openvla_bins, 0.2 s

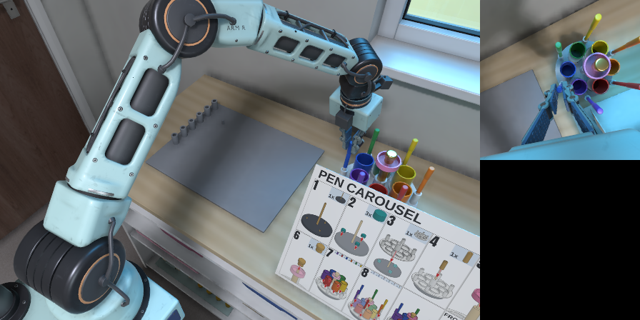R 284 -41 883, 22 51 83, 72 50 -49, 12. Base. Camera 822, -4 -67 -74

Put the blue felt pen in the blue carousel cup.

128 131 132 128 128 128 16 128 128 128
